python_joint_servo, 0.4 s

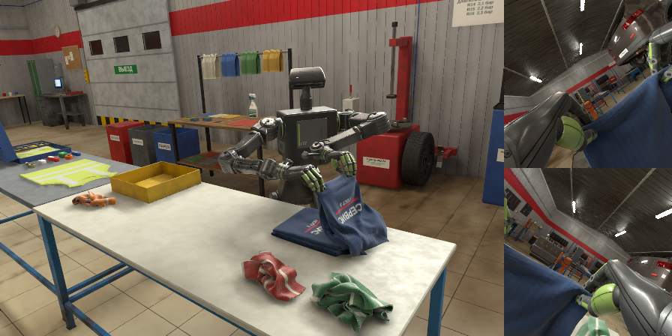R joints 63 50 -59 84 122 -19 -46, 653 -178 244, 52 53 -67, 53 42 74, 2, tips 22 34 125, 22 53 126, 8 50 127, -13 48 122, -28 49 109. L joints 98 4 -110 107 19 -113 119, 535 -12 241, 71 16 -68, -64 -24 -73, 2, tips 16 -33 124, 21 -50 125, 9 -50 126, -13 -48 122, -28 -49 110. Torso joints 403. Base. Camera 1874 -663 729, -94 18 -29, 21 98 -6
right.servo_j([1.093, 0.877, -1.030, 1.463, 2.130, -0.333, -0.810])
right.gripper.move(0.002)
right.move_thumb(0.022, 0.034, 0.125)
right.move_index(0.022, 0.053, 0.126)
right.move_middle(0.008, 0.050, 0.127)
right.move_ring(-0.013, 0.048, 0.122)
right.move_little(-0.028, 0.049, 0.109)
left.servo_j([1.712, 0.061, -1.912, 1.860, 0.328, -1.975, 2.084])
left.gripper.move(0.002)
left.move_thumb(0.016, -0.033, 0.124)
left.move_index(0.021, -0.050, 0.125)
left.move_middle(0.009, -0.050, 0.126)
left.move_ring(-0.013, -0.048, 0.122)
left.move_little(-0.028, -0.049, 0.110)
torso.move(0.403)
base.move(0.000, 0.000, 0.000)

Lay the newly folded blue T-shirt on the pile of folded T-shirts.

right.servo_j([0.999, 0.948, -0.996, 1.525, 2.198, -0.338, -0.897])
right.gripper.move(0.000)
right.move_thumb(0.020, 0.073, 0.105)
right.move_index(0.019, 0.029, 0.115)
right.move_middle(0.005, 0.038, 0.120)
right.move_ring(-0.013, 0.047, 0.122)
left.servo_j([1.689, -0.014, -1.961, 1.867, 0.366, -2.015, 2.168])
left.gripper.move(0.000)
left.move_thumb(0.019, -0.070, 0.106)
left.move_index(0.018, -0.028, 0.114)
left.move_middle(0.005, -0.039, 0.120)
left.move_ring(-0.012, -0.047, 0.122)
base.move(0.000, 0.000, 0.001)
